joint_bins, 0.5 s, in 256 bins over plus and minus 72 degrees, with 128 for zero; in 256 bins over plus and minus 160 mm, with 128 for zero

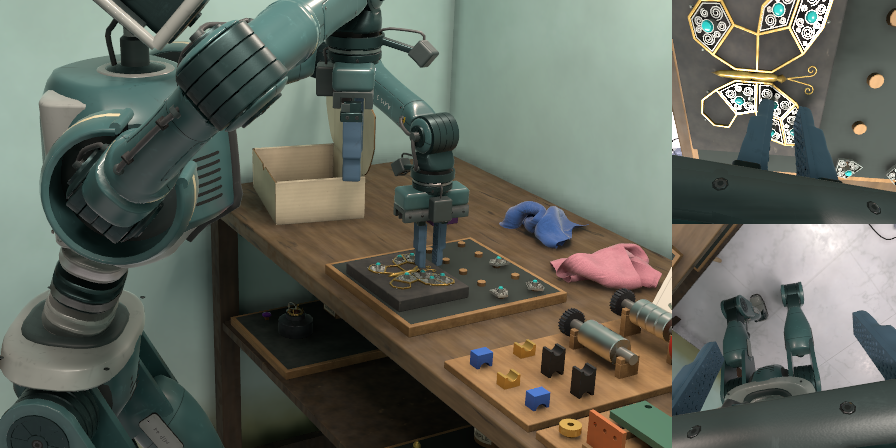R joints 139 41 -100 113 -47 97 -109, 322 -141 1171, 0 0 -100, 0 -100 0, 110. L joints 101 51 -113 108 -87 74 -13, 439 233 890, 0 0 -100, 93 37 0, 19. Torso joints 370. Base. Camera 354 -1452 1567, -4 94 -35, 100 4 1

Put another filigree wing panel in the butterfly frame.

128 128 128 128 128 128 128 255 120 103 135 75 139 133 137 43 128 128 128 128
